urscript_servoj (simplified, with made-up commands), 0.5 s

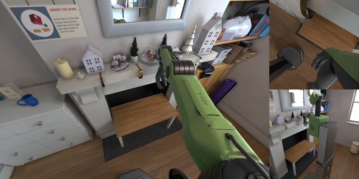R joints 84 17 5 -114 -21, 546 -324 692, -87 3 -49, 49 13 -86, 42, tips 15 18 124, 24 75 125, 7 75 125, -10 40 66. Torso joints 841. Base. Head -14 45. Camera 130 -21 1129, 69 -17 -70, -25 -97 0
servoj([1.4670, 0.3037, 0.0825, -1.9815, -0.3742])
rq_move(144)
set_thumb([0.015, 0.018, 0.124])
set_index([0.024, 0.075, 0.125])
set_middle([0.007, 0.075, 0.125])
set_ring([-0.010, 0.040, 0.066])
set_torso([0.841])
set_base([0.000, 0.000, 0.0000])
set_head([-0.2490, 0.7811])

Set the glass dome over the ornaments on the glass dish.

servoj([1.4624, 0.2132, 0.0076, -1.9769, -0.3218])
rq_move(143)
set_thumb([0.015, 0.017, 0.124])
set_base([0.000, 0.000, 0.0001])
set_head([-0.2476, 0.7793])
